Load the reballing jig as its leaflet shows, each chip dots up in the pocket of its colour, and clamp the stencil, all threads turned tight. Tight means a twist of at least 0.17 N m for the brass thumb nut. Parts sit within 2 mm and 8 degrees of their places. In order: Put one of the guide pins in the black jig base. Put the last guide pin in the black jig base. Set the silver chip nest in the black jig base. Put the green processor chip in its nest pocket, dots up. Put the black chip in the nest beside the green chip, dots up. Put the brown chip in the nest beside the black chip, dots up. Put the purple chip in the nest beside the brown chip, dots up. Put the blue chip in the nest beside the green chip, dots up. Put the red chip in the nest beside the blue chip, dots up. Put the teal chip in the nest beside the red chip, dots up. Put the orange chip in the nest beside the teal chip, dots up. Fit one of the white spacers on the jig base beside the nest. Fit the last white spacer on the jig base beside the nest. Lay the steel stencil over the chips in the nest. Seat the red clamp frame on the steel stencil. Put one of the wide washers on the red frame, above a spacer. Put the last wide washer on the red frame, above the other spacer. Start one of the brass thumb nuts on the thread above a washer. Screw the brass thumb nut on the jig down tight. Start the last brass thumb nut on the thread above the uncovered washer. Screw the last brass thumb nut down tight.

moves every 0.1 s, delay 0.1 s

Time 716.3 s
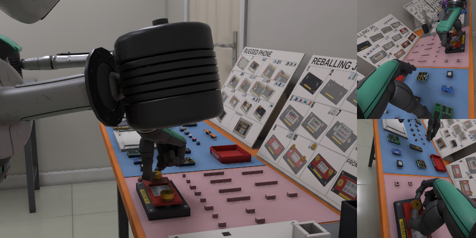C512 R486578457499600500542500591009t518529606i527562607m506544570r490540563l479540556e496513352 L482562517506596471422523558096t515512623i521394624m504394625r487393622l472396602e379527542

Rt503519491m500500497r500500497l500500498
R502500499499513500500e500494508
R502501498499530500500i504481488m500500497r500501497l500501498
R502501498500541500500
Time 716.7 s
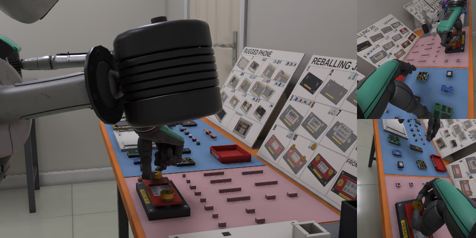C512 R485577458498600500547501588010t514530607i517564608m506544567r490540560l479540554e496512354 L482562517507596471422523558096t515512623i521394624m504394625r487393622l472396602e379527542

R502501497500544500500m500500497r500501498l500501498e500495534
R502501497500545500500
R502501496499545500500
R502501494499545500500t508518491m500501499r500501499l500501499e495501540
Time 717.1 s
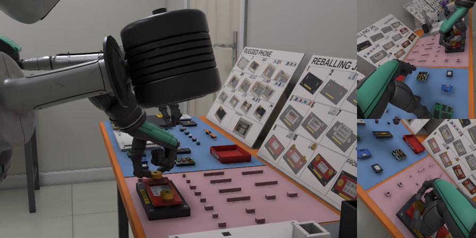C512 R484577459498600501588501547009t513530606i520563608m506544564r490541557l478541552e496510367 L482562518507595471422523558096t515512623i521394624m504394625r487393622l472396602e379527542

R502500493499544500500e493502538
R502500491499532499500t501515492i501483490
R499499489499515500500t498510495i501483490r499501499
Rt498505500i502484491
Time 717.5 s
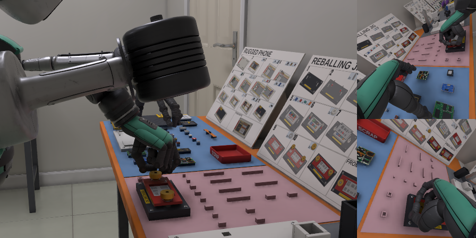C512 R486578460499600502600501490000t521545599i520557607m506545563r490542556l478542551e494511383 L482563518506595471422523558096t515512623i521394624m504394625r487393622l472396602e379527542

Rt499505500
R499498497501500500500t499507498i503483489
R498499496t499509496i503481487r500501500
hold
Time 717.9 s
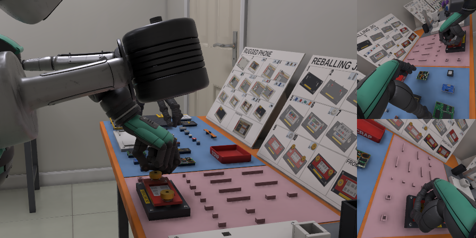C512 R486578460499600501599502489000t520545601i519556608m506545563r490542556l478542551e494511384 L482563518506595471422523558096t515512623i521394624m504394625r487393622l472396602e379527542

Rt500510495i504481487
hold
Rt500511495
R498500496t500511494i504480486
